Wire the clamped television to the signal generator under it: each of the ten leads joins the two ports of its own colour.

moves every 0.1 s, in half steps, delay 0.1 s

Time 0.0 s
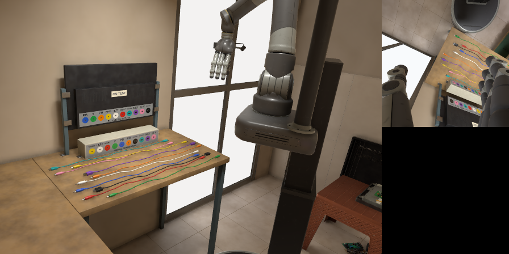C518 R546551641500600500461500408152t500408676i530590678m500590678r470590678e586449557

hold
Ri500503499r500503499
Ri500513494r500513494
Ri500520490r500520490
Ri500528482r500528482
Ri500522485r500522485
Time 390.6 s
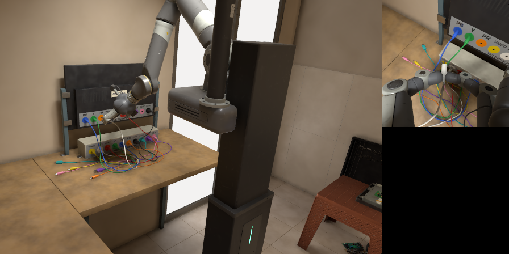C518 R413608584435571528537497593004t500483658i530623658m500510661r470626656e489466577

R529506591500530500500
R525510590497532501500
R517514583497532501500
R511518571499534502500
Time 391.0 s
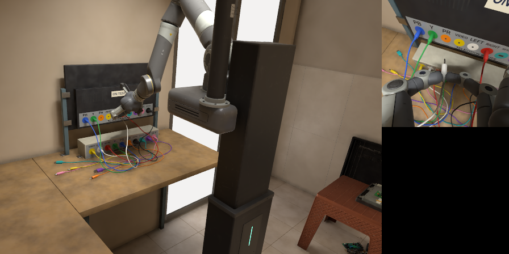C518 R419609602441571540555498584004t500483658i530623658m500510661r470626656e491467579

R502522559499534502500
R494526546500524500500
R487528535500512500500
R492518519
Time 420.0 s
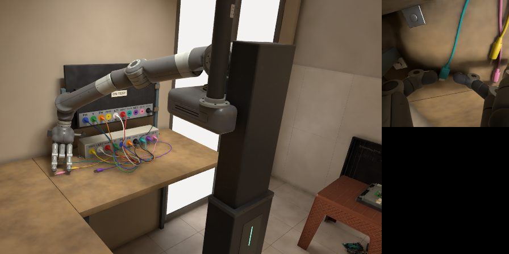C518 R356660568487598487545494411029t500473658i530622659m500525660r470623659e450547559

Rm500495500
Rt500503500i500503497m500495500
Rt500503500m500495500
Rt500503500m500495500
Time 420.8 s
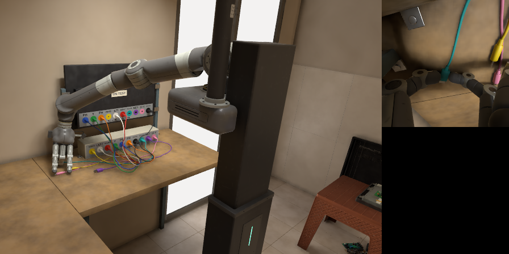C518 R356662568487598487545494411014t500479658i530621660m500516660r470622660e451548559

R500496500i500494504m500493496r500494505
R502488501i500492506r500492507
R502482501t500504498i500492506m500495498r500492506
R503480499t500504499i500492505m500495499r500493505
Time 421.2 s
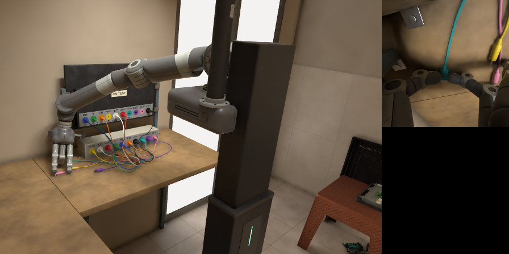C518 R356661568487598487545494411010t500480657i530615665m500513658r470616664e451546560

R504476498i500492505r500494504
R506474494498500499500t500505499i500493504m500494498r500494504
R508474488501496496500t500505498i500492504m500493497
R508478488502492494500i500493504r500496502
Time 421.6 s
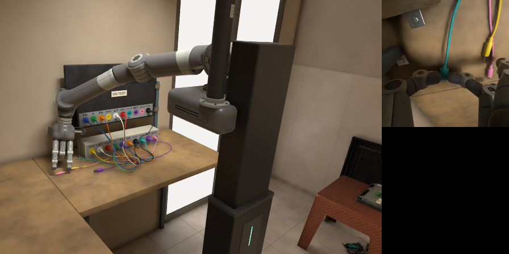C518 R357656567487598487544493411010t500480657i530606671m500513660r470608670e452541564

R505486492t500505498i500493503
Ri500494503m500492496r500498501
R502500501501500498500r500496502
hold
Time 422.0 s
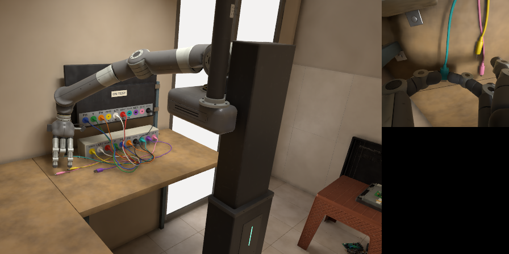C518 R358652566490599487547493412009t500481658i530598675m500513660r470604672e452538564

R500500500
R503498499i500499500r500497501
R510490488500498500500
R518482476498494499500r500497501
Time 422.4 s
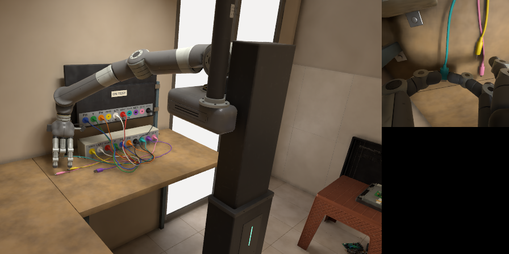C518 R359652565491599487547493412009t500481658i530595676m500513660r470600674e451538564

R527472465498490499500r500496502
R537468455498488499500
R545468446498484499500
R553474434497480498500
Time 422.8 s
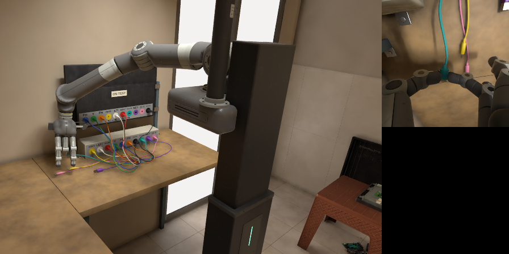C518 R366646556492599486554492416009t500481658i530595676m500513660r470595676e456525572

R558484430498476496500
R560496430499472497500
R561504428499470497500
R563508429498470496500e504492505
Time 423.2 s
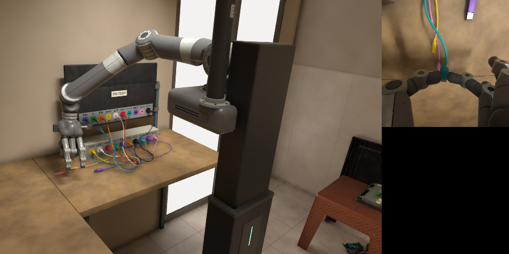C518 R377644543496599485567492427009t500481658i530595676m500513660r470595677e458518574

R564518432498472496500
R564530439498472496500
R559540446498476496500
R551544455499480497500
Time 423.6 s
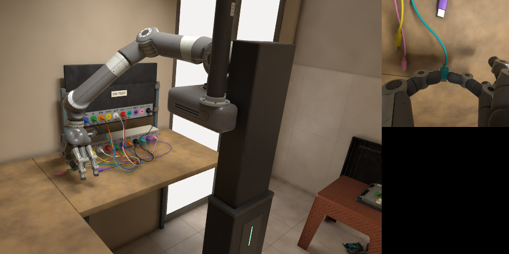C518 R391648528502599484582489444009t500481658i530595676m500513660r470595677e458516574

R540544469499486497500
R528542480498492499500
R515538491e496530499
R508530495e502528501
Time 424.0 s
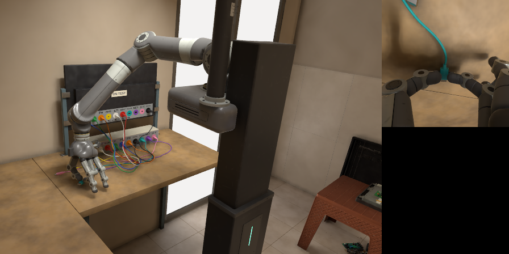C518 R401658520505599484588488454009t500481658i530595676m500513660r470595677e456521572

R504514498e502514501
R503506499e500504500
Re498504499
hold
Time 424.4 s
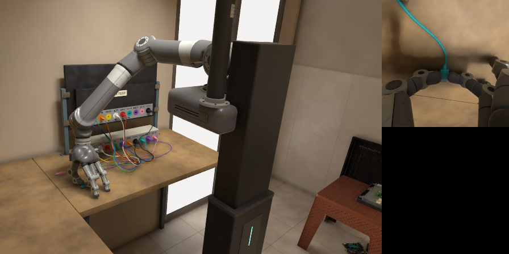C518 R401661520505598483588488454010t500481658i530595676m500514660r470595677e456524572

hold
R503506499502492501500t500504498m500494497
R503506499502484501500t500501499m500498499
R502506501500486500500t500499500m500501500
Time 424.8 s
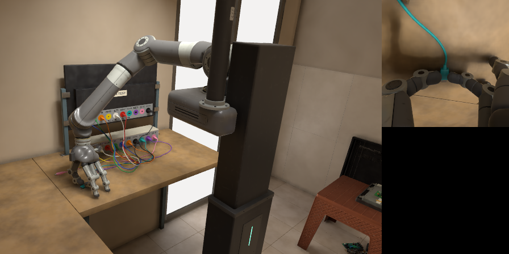C518 R402661520506599484590488458010t500481658i530596675m500514660r470595677e456525572

R502504501499490502500t500498500i500499500m500502500
R502502501t500496500m500504500
R500498500t500495500m500505500
R499490502t500494500i500507496m500508500r500515492
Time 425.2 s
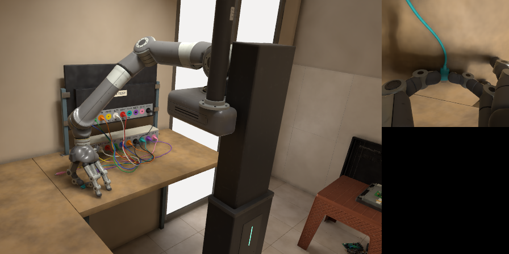C518 R402661519507598484592488463013t500479657i530597675m500515660r470595677e456525572

R499480502502496501500t500496500i500517491r500520488
R501466503503486499500t500498500i500524485r500521487
R502458504503474499500r500516489
R502460504506458499500i500511492r500511491
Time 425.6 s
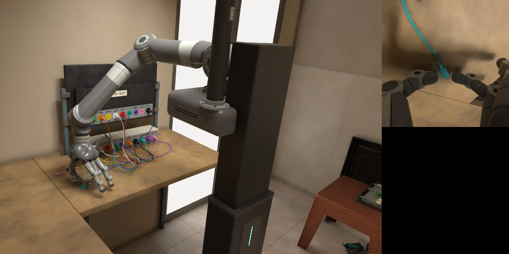C518 R402657520508599486594488468025t500474657i530611667m500523660r470612667e456522572

R501466506508446498500i500506495r500507494e492484490
R501472506510442499500i500504497e490492489
R503478507510440499500
R505482508512440500500i500502499r500501499
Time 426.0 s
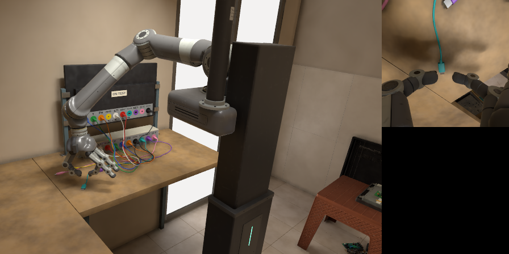C518 R402648521512599496599489510026t500474657i530624658m500523660r470624658e455517570

R502484508512442503500r500501499
R502486508511442505500e499486497
R503488509511442505500e503488502
R505490510512442508500e503486502
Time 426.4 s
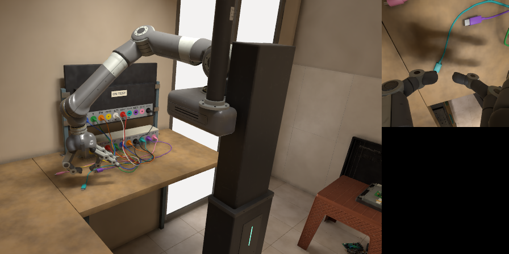C518 R403645523509599508587488548026t500474657i530625657m500523660r470624657e454514569

R503494509511442509500e505484503
R503496509510442511500e513488513
R505494510508442513500e518490519
R505494510507444514500e524494525
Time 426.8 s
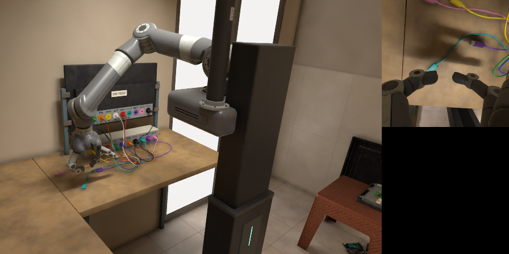C518 R403644526496598518557488581026t500474657i530625657m500523660r470625657e456512571

R505496510507444514500e528498530
R505498510505442515500e539502540
R504500512502442516500
R504502512501444517500
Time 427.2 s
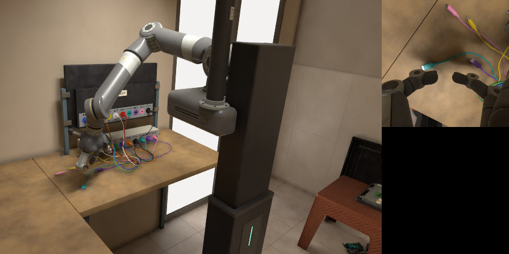C518 R403642528477596517517487598026t500474657i530625657m500523660r470625657e462511577

R504502512500444519500e560510551
R505504510495442518500e567516551
R504506512494442517500e566512545
R503506514492444519500e560506537
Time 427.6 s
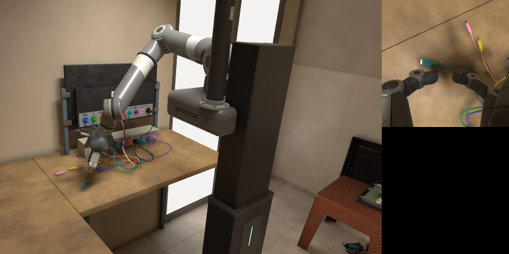C518 R404643530459591499469487594026t500474657i530625657m500523660r470625657e477513590

R503506514491444518500e551498528
R504506512487442516500e537488520
R504508512486444515500
R504512512487446513500
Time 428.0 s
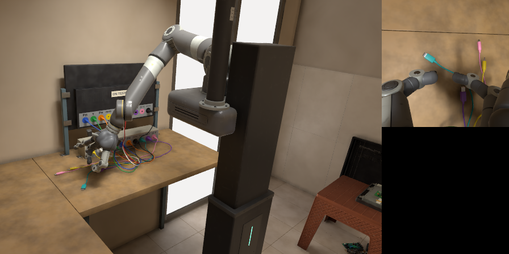C518 R405644532453585476436486576026t500474657i530625657m500523660r470625657e484511593

R505514510485446512500
R506516509483444511500
R509518508483446508500
R506512506488466504500
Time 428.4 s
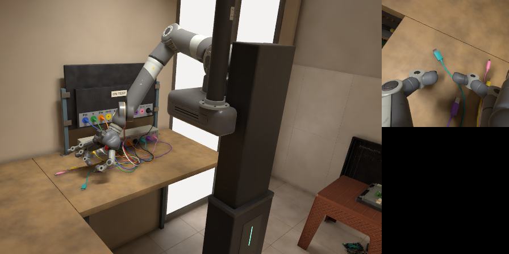C518 R406647533462577449411485543026t500474657i530625657m500523660r470625657e482511592

R501504503
R500500500498498499500
R500500500
hold
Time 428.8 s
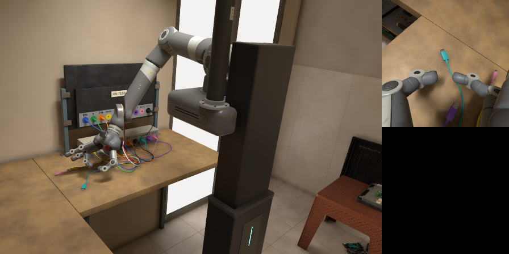C518 R407648533469573439406485530026t500474657i530625657m500523660r470625657e479514591

hold
hold
R489510483500486500500
R480520468500470500500
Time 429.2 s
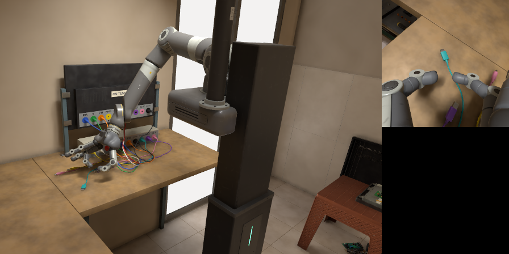C518 R407648534470573439406485530026t500474657i530625657m500523660r470625657e479514591

R476526463500464500500
R479524467502464501500
R484524470502466501500
R485524476501468498500
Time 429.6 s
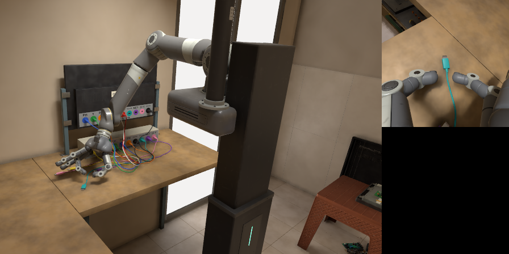C518 R403653526486573433401485505026t500474657i530625657m500523660r470625657e466520582

R485526479501482498500
R488524482
R495516490
R499504497499500502500
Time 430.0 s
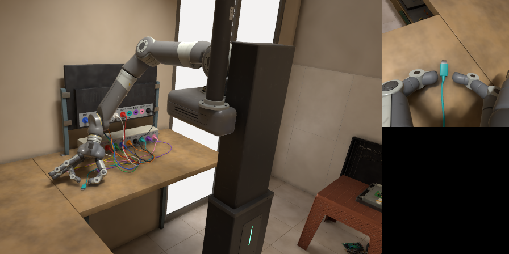C518 R400659521496574432402486490026t500474657i530625657m500523660r470625657e458526574

hold
R500500500
Rt500504501m500496500
R502504501501500498500t500505501m500495500
R501510503t500505500m500495500
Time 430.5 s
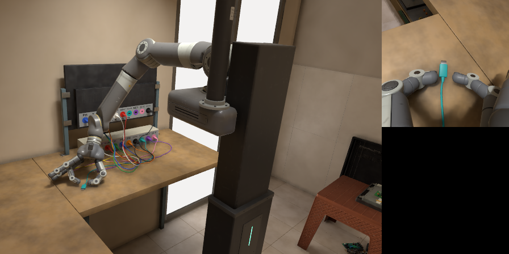C518 R400660521496573432402485490025t500474658i530625657m500523660r470625657e458527574

R502508501t500504500m500495500
Rt500503500m500495500
Rm500495500
Rt500503500m500495500
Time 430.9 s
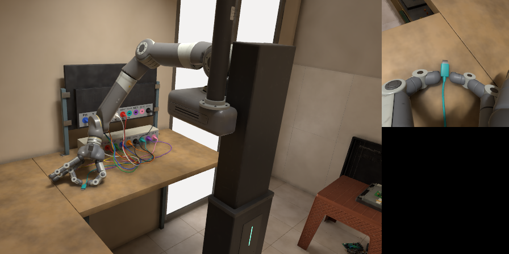C518 R401661521497574432401486490014t500479657i530625657m500517660r470625657e458528574

Rt500503500m500495500
Rt500499500m500499499
Rt500502499i500499501m500495497r500498502
Rt500503499i500498502m500494497r500496504
R499498502i500497503r500495504
R499490502t500504499m500493497
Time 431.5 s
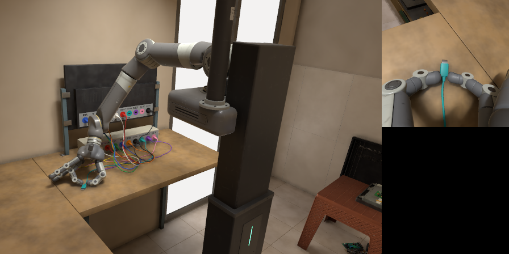C518 R400661521497574432401486490010t500480657i530624658m500514660r470623658e458528574

R500482500i500497502
R500478500t500505497i500497502m500492496r500496503
R500486500t500506497i500496503r500494505
Ri500492506m500491496r500494505
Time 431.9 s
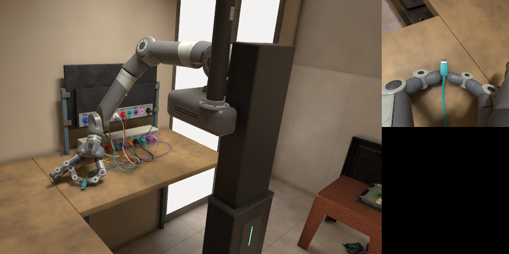C518 R400658521496574433402486490009t500480658i530620661m500513660r470619662e458525574

R500500500500498500500t500507497m500490495r500492505
Rt500507496i500492506m500489494
R500496500500500500500t500508496i500493504m500488494r500495503
R502482501500506500500i500494504m500487493r500495503
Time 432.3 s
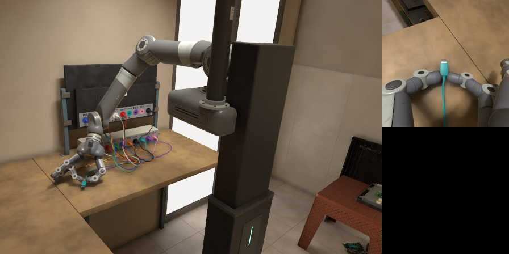C518 R400657521497574433402486489009t500480658i530612667m500513661r470610668e458524574

R503462507500512500500
R505444510500516500500t500509495i500495503m500486492r500495503
R507434514501520498500t500510494m500485491r500495503
R510438521499528497500
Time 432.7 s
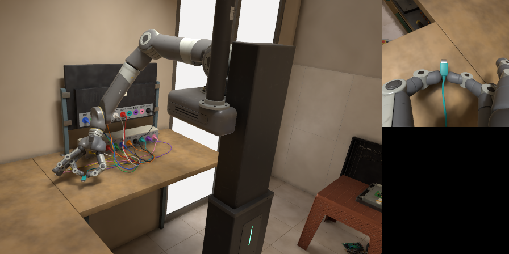C518 R401649522491574433401486497009t500480658i530606671m500513661r470605671e461516577

R514446526498532499500t500511494i500495502m500484491r500495502
R517456528498534499500i500495502m500483490r500496502
R517462528498534499500t500512493i500495503r500496502
R517466528498534499500i500496502r500497502
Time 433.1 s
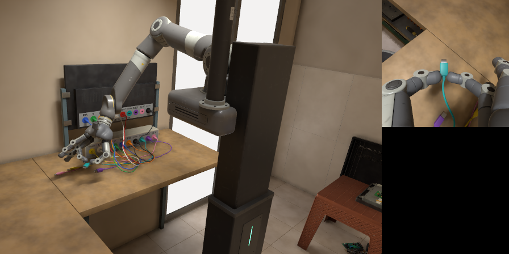C518 R403637528477574437403487521009t500481658i530600674m500513661r470599674e473503585

R519468529500534500500r500497502
R518466531500534500500t500513492i500497501m500481488
R518468531498536499500t500512493m500482489r500498501
R517472533498534499500
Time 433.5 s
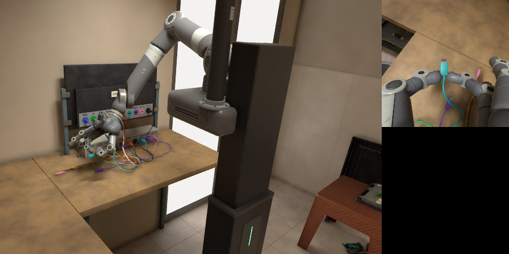C518 R407629535461574446412487546009t500481658i530596676m500513661r470596676e487497592

R517474533498534499500
R518474535498534499500t500513492m500481488
R518476538498534499500t500512493m500482489
R515478539500534500500i500499500r500499500
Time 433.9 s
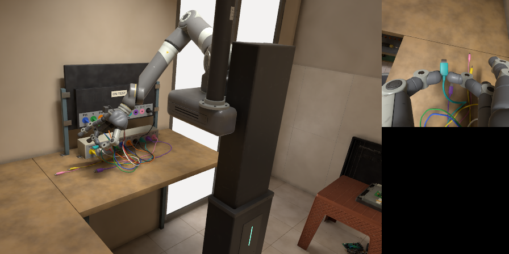C518 R410623543449575457427489568009t500481658i530595676m500513661r470595676e503495597

R514480540499534502500m500482490
R516480541497536501500
R516480541498536499500e575526513
R514480540498534499500t500513492i500501500m500481488e574530510
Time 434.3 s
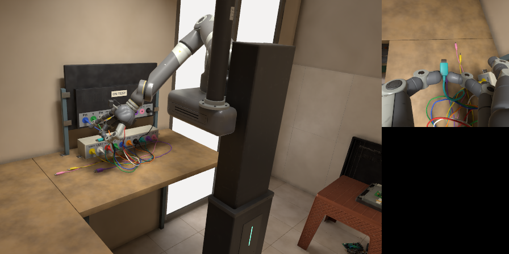C518 R414618552439574472449490585009t500481658i530594676m500513661r470594676e520498601

R515482543497534501500t500515491m500477485r500501500e568530506
R517482544497534501500t500512493i500499501m500482489r500499500e563528503
R517482547498534499500i500499501r500499500e559532501
R518486550498534499500t500514491m500479486e558532499
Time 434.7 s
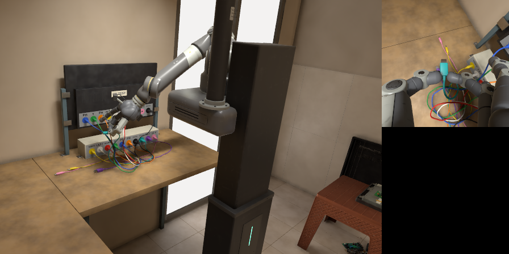C518 R417614562434574488473492596009t500481658i530595676m500513661r470595676e535504603

R518488553497536501500t500513492m500481487e550532497
R519488555499536502500r500501500
R518490560499534502500t500515491m500477485
R521492564497534501500t500517489m500474482
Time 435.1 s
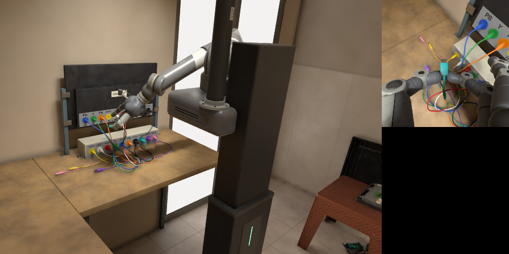C518 R421611574433574505500494600009t500481658i530594677m500513661r470593676e547510602

R522494565498534499500t500519487m500471479
R522494565500534500500t500521486m500469476e528522494
R521494566499536502500t500522485i500501499m500467475r500501500e529524495
R523494567499536502500t500523484m500466474e522520495
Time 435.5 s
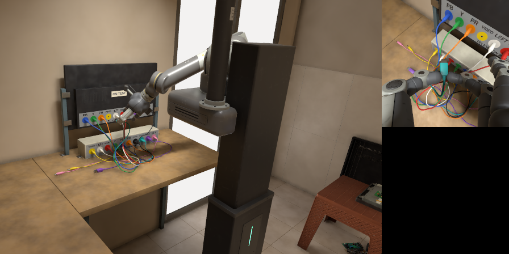C518 R426609589437574521526495596009t500481659i530594677m500513661r470594676e554513601

R522496569499536502500m500465473e517518497
R521498571499534502500t500524483e509516497
R520500572500534500500e507514500
R520506575500536500500e499520502
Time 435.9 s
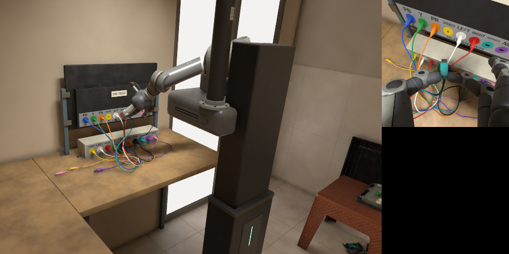C518 R431609605443574536551498586009t500481659i530595676m500513661r470595676e559517600

R520514580500536500500e491520503
R514520581500532500500e490520505
R507520576500528500500e481522507
R495522559500518500500
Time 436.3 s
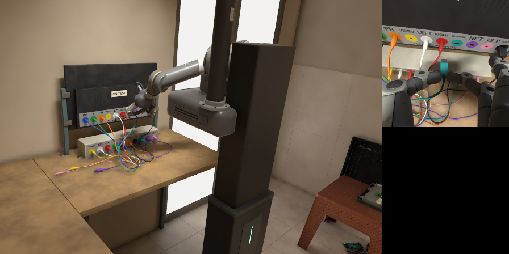C518 R436611623454574549572499569009t500481659i530595676m500513661r470595676e558521601

R484522540
R486512522503502499500
hold
Rt500523484i500499501m500467475r500498500
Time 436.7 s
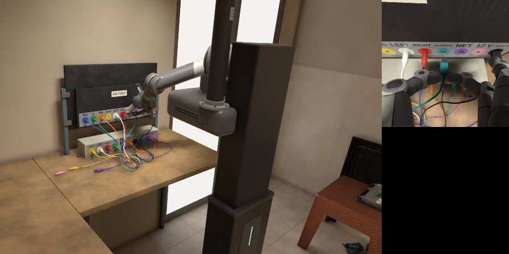C518 R434616633459574553578498563009t500481659i530595676m500513661r470595676e553524602

Rt500520486i500496502m500471479r500496501
Rt500517489i500492503m500475484r500494502
Rt500515490i500509496m500478486r500509496
R500500500i500521489r500520489
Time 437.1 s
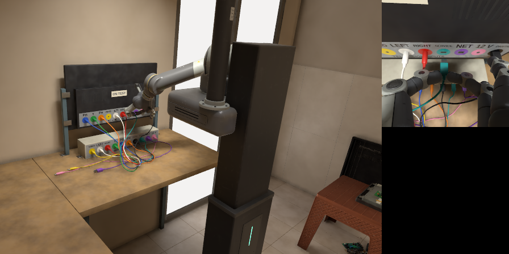C518 R434615633459574553578498563009t500481659i530592678m500513661r470592677e553525602

Rr500521489
Ri500520487r500520487
Ri500518486r500516488
Rr500514489
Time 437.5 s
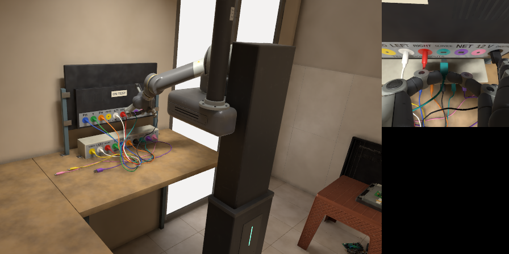C518 R434616633459574553578498563009t500481659i530613667m500513662r470612667e552525602

hold
hold
hold
hold
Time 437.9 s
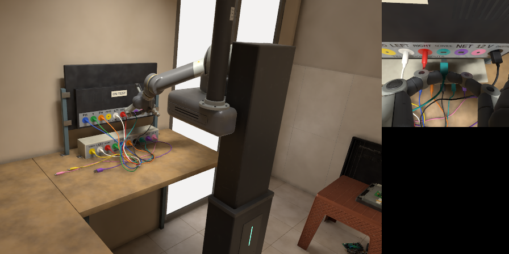C518 R434616633459574553578498563009t500481659i530626656m500513662r470626655e552525602

hold
hold
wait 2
R499500502
R493502507500496500500e500504500
